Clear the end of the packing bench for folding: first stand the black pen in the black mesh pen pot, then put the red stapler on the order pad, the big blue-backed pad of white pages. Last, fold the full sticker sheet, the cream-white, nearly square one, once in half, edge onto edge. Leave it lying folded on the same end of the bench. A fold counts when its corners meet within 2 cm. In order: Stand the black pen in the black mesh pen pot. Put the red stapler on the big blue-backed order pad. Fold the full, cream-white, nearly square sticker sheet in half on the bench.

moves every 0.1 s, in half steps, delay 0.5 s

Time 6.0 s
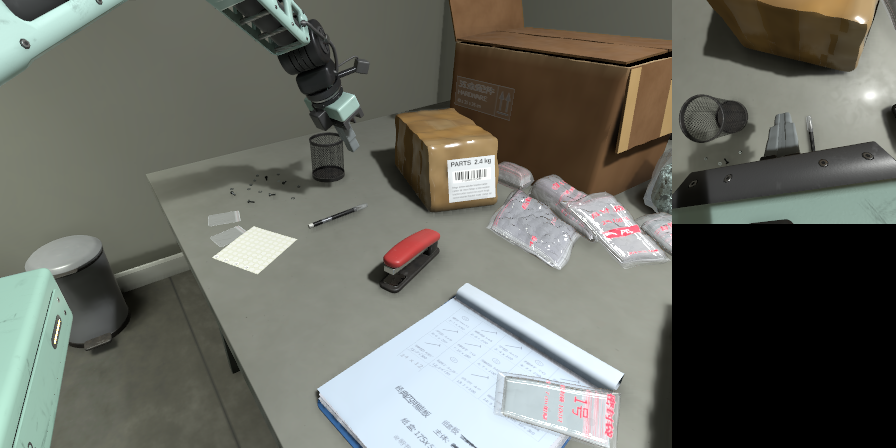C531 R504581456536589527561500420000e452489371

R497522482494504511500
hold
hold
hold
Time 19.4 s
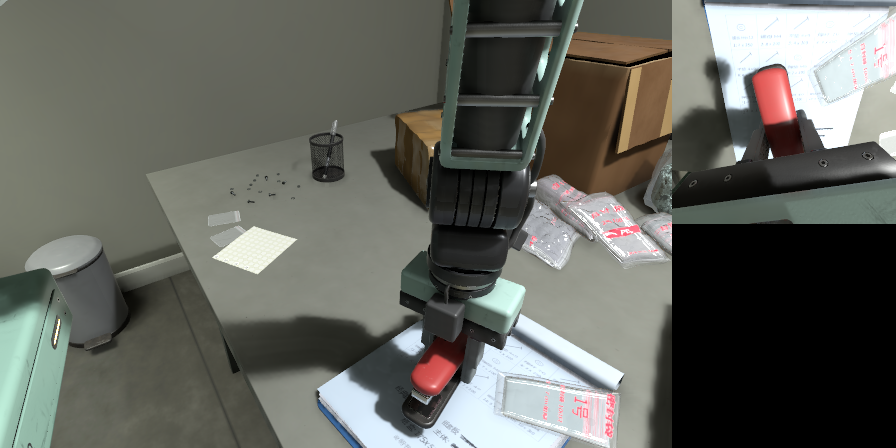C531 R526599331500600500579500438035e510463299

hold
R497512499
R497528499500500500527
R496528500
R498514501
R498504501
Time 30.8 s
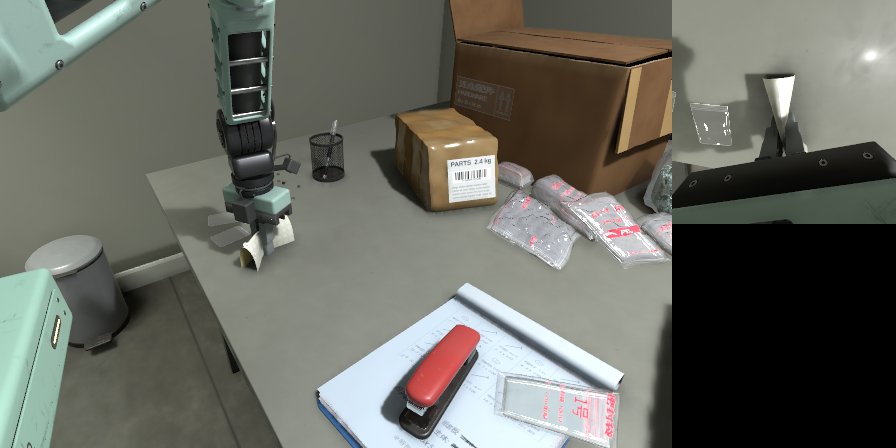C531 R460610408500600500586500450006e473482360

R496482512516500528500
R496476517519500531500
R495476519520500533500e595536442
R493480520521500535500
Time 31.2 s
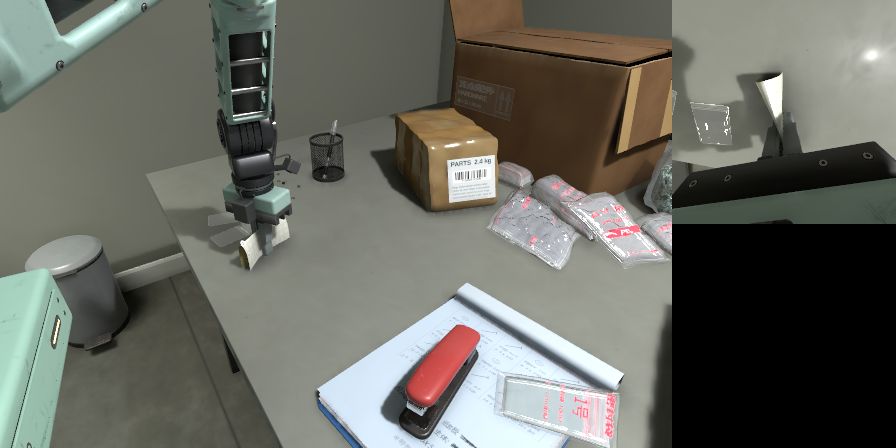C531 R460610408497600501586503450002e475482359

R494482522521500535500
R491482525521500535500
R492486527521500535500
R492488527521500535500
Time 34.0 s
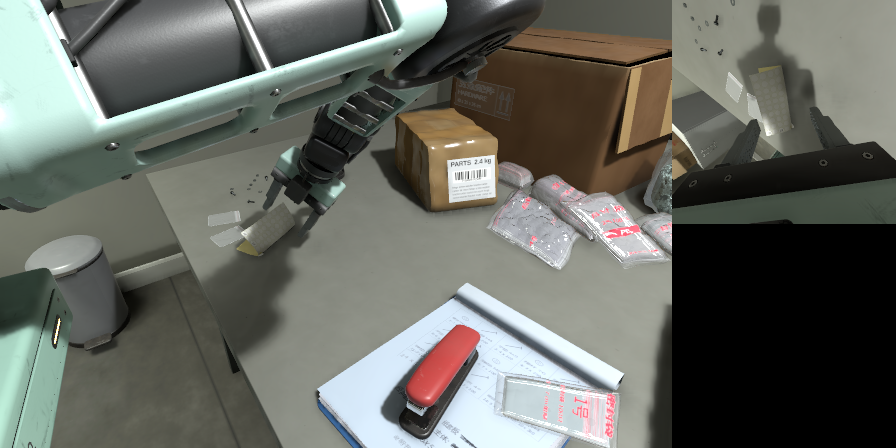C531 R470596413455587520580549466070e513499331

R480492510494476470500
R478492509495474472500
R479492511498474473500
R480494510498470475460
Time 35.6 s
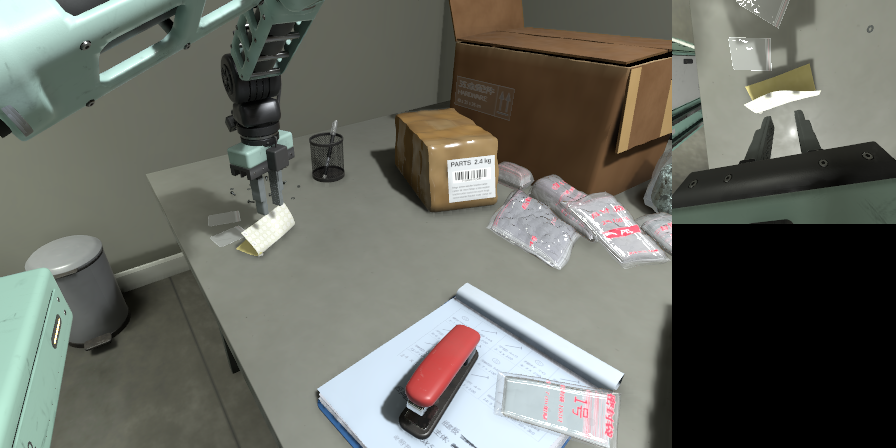C531 R464592417500600500551500586030e492488351

R500500500
R498504501
R491528499
R487552501500498500500
R487560501e496542517
R492552501502498499500e497538514
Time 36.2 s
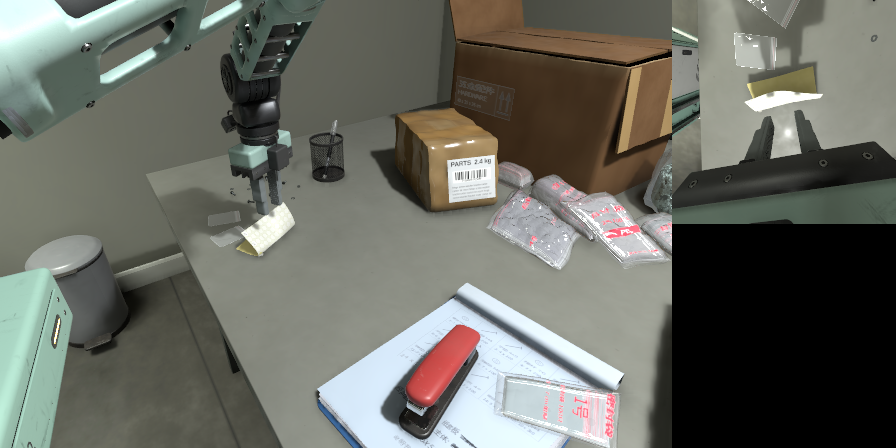C531 R464592417500600500550500587030e492488351

R494544502e496534512
R493536503
R494528502
R498518501
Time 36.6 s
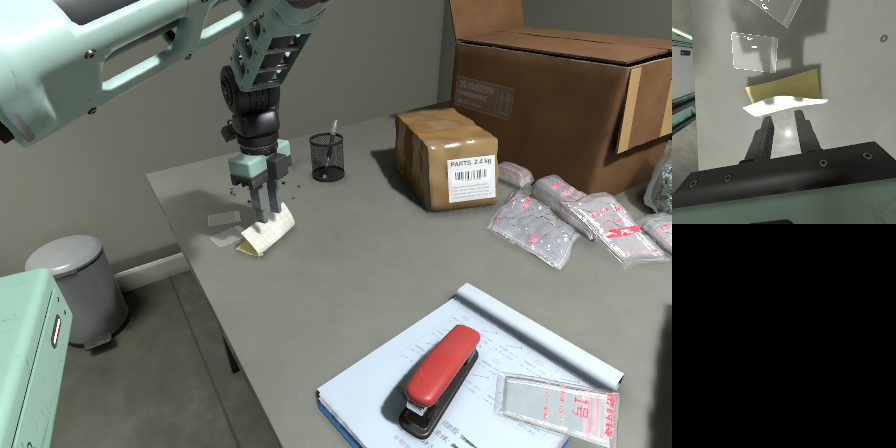C531 R462600417500600500549500587030e491494353

hold
R499506498
hold
hold
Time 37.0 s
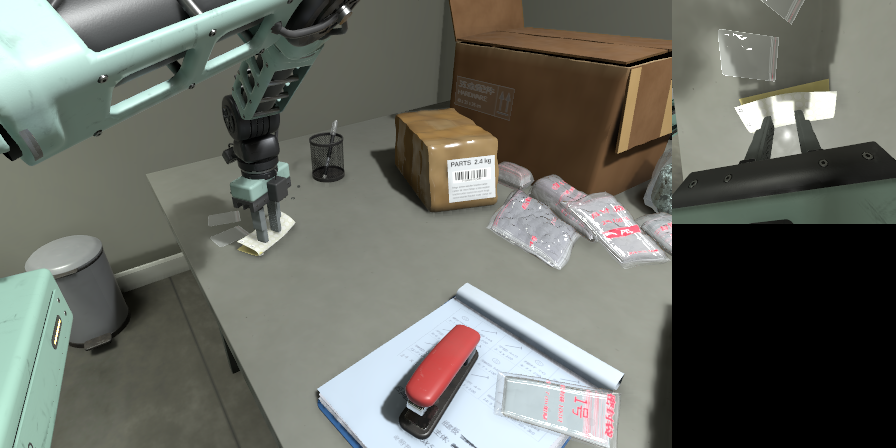C531 R461609418500600500549500587030e490500356

R499506498500500500490
R499506498500500500490
R499506498500500500490
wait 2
R499506498500500500497
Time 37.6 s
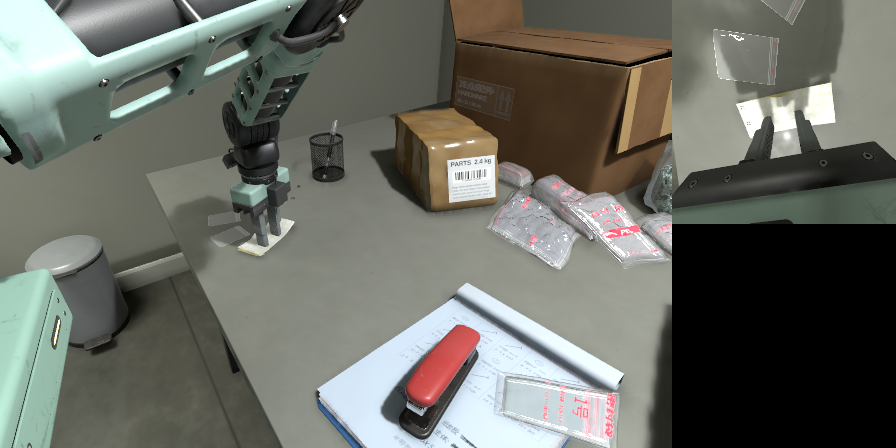C531 R461610418500600500549500587030e490500356

hold
hold
hold
hold
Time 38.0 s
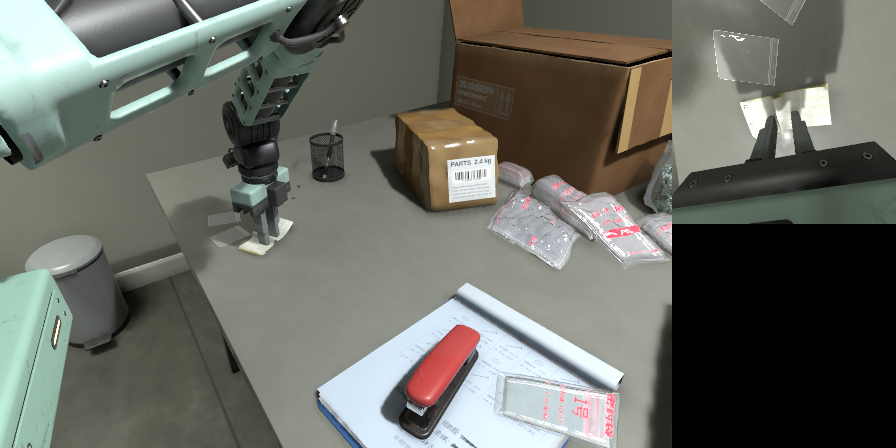C531 R461610418500600500549500587021e490500356

R498494496
R498480496499500498512
R499450498
R500426500
R500424500
R497438499e508466482
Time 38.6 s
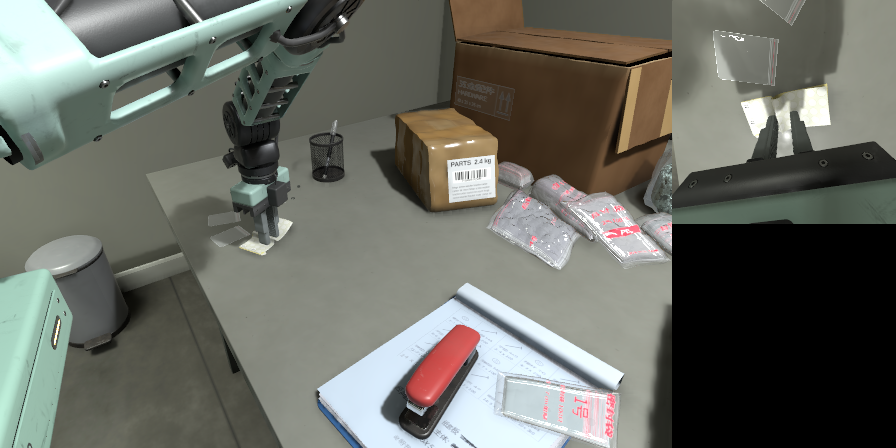C531 R461610418500600500549500587018e490500356

R497462499e506484489
Re504494494
hold
hold
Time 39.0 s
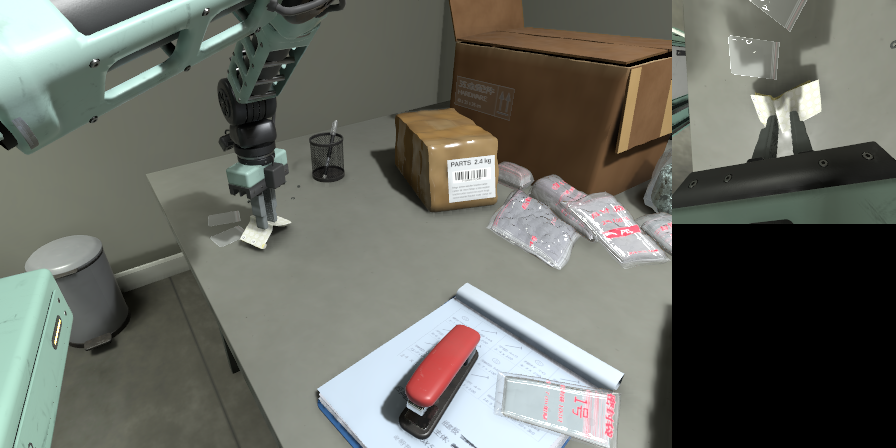C531 R461597418500600500549500587031e490491353

hold
hold
hold
hold
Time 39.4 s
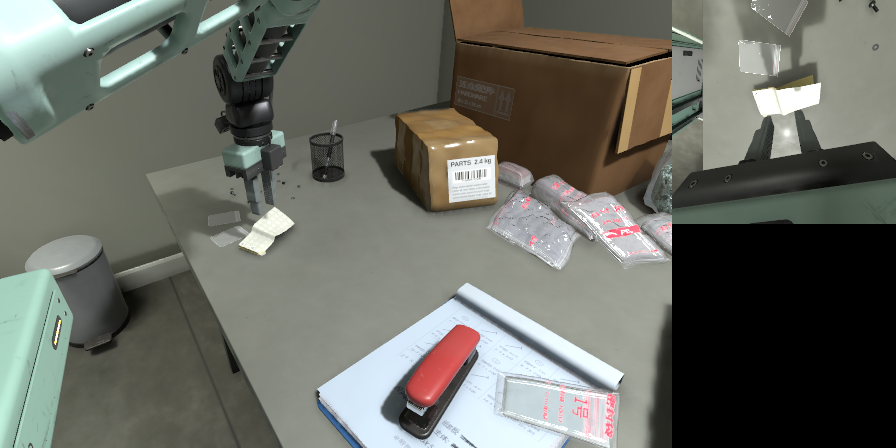C531 R461593418500600500549500587030e491489352

R510518520
R520540539
R522558539
R515562526500498500500
R507554512
R502540504
R498526501
R497518499
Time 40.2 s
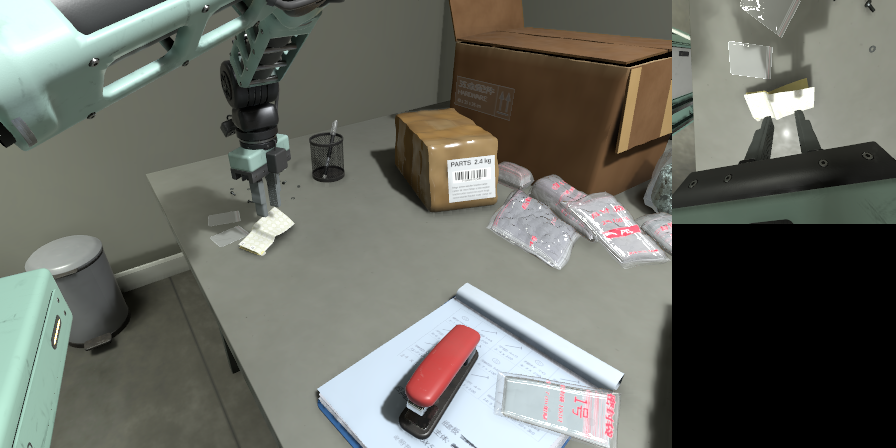C531 R463597422500600500549500587030e490494354

R497508499
hold
R499504498500500500490
R499504498500500500490
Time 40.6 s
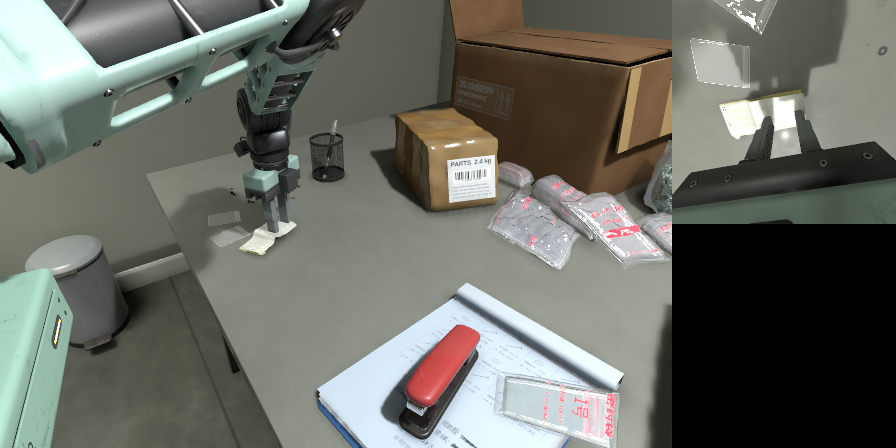C531 R465608425500600500548500588030e488503358

R499504498500500500490
hold
hold
R499504498500502500497
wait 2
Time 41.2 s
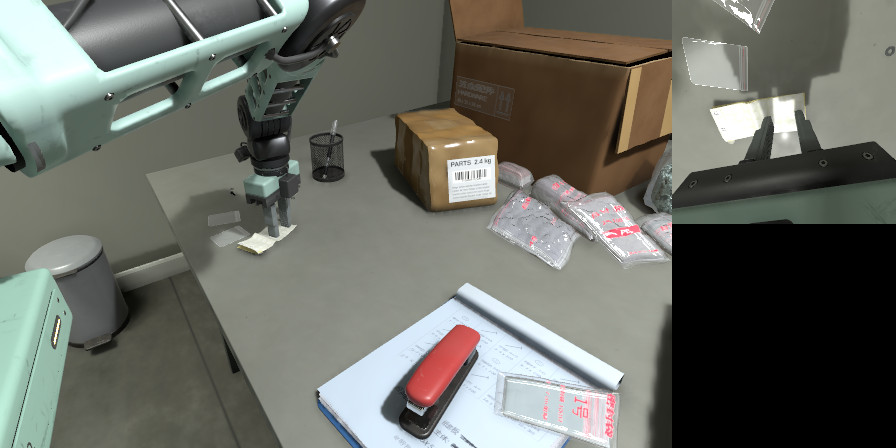C531 R465610425500600500548500588030e488504358

hold
hold
hold
hold
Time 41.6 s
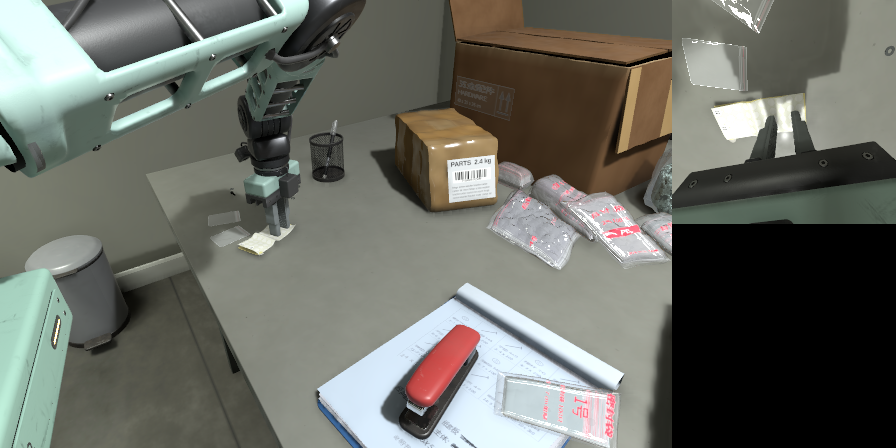C531 R465610425500600500548500587021e488504358

R499494498
R499480498500500500513
R499456498e507474491
R497440499e509464485
R497442499e505464487
R497452499e503470490
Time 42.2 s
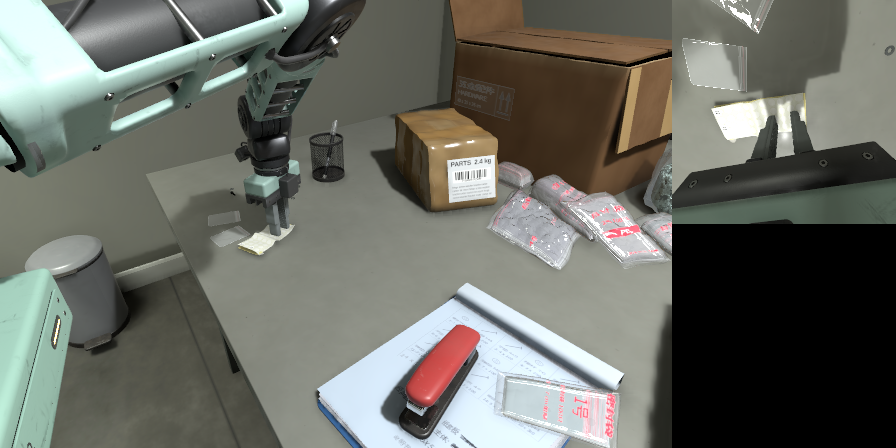C531 R465610425500600500549500587019e488504358

R500472500
hold
hold
R497498499
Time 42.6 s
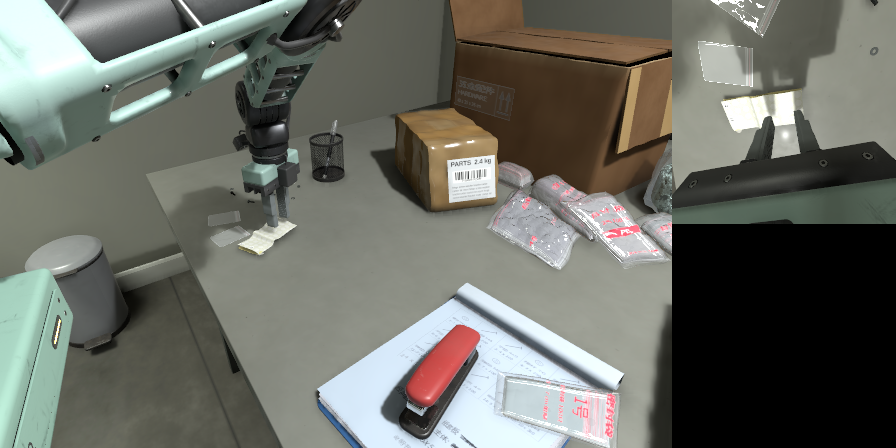C531 R465601425500600500549500587032e489498356

hold
R499480498500500500540
R499448498500500500540
R500420500502500499540
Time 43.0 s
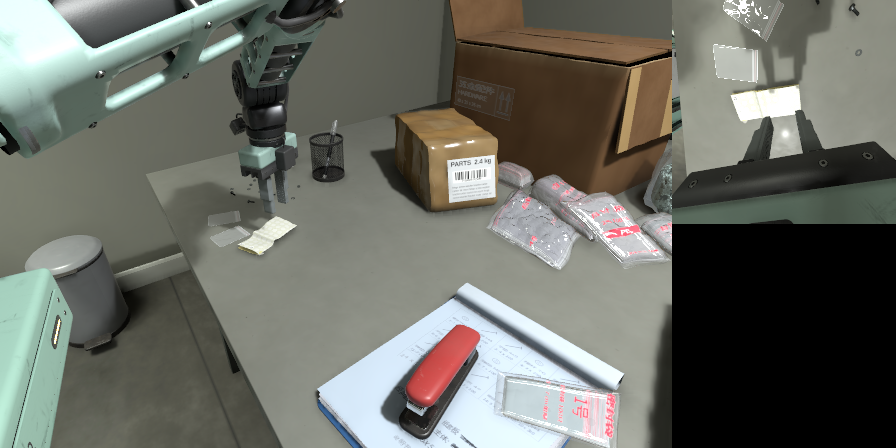C531 R465596425500600500549500587032e489496355

R497408499500500500540e501448480
R497418499500500500540e501458482
R497438499500500500540e499470487
R497466499500500500536
R497486499
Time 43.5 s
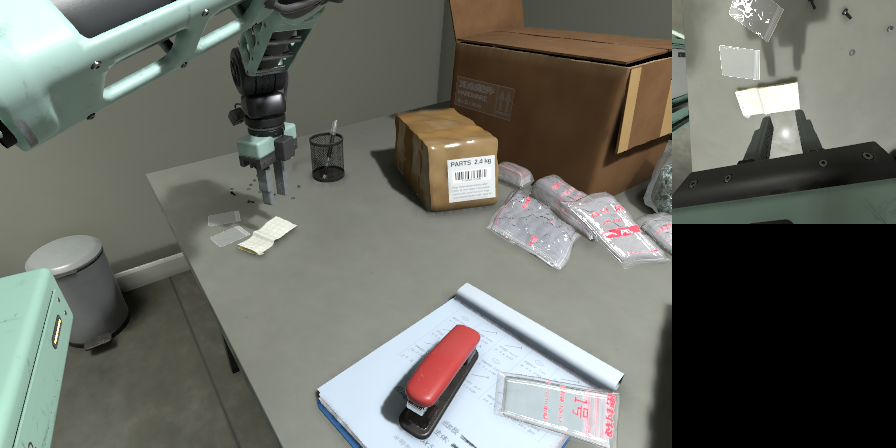C531 R465587425500600500549500587034e489489353

hold
hold
hold
hold
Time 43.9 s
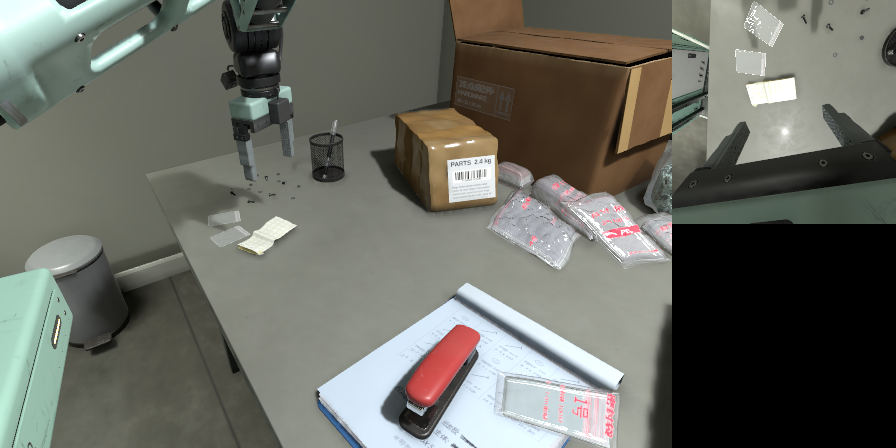C531 R465574425500600500549500587110e489482350

R500498500
hold
hold
hold
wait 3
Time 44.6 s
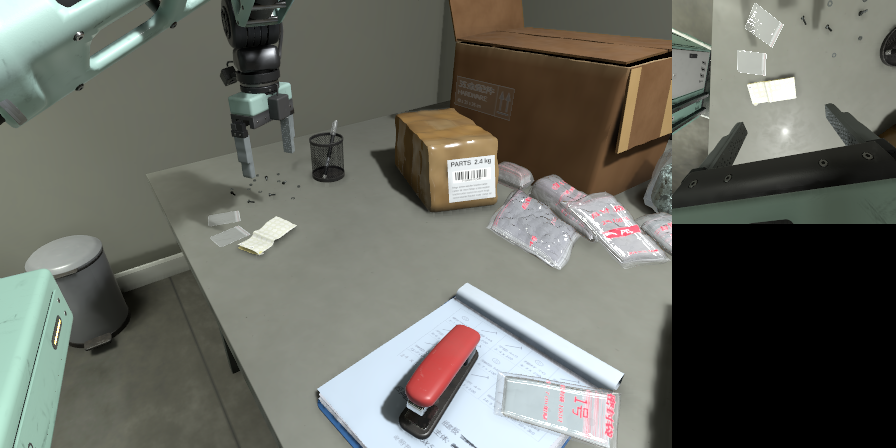C531 R465574425500600500549500587110e489482350

hold
hold
hold
hold
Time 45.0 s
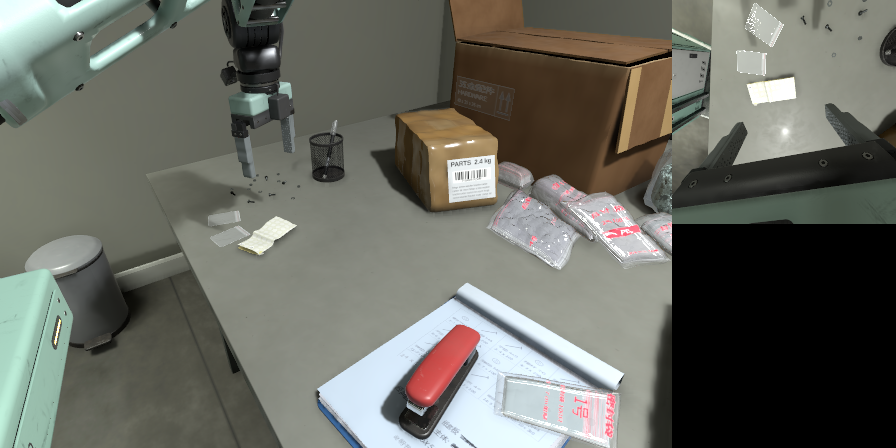C531 R465574425500600500549500587110e489482350

hold
hold
hold
hold
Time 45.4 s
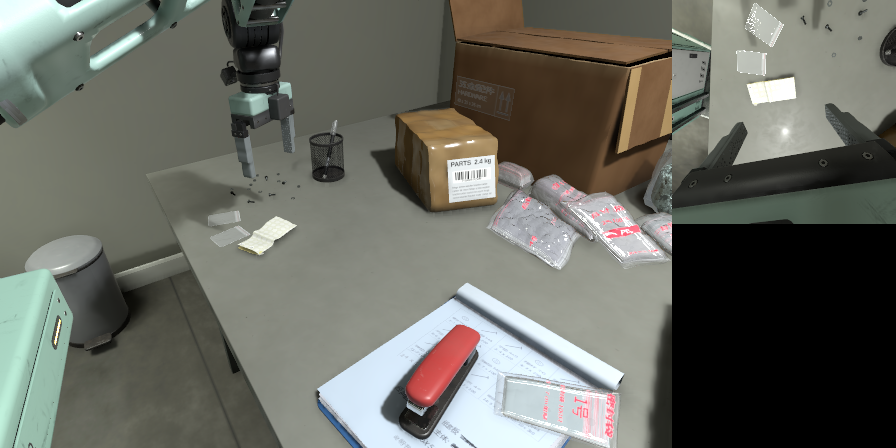C531 R465574425500600500549500587110e489482350

done
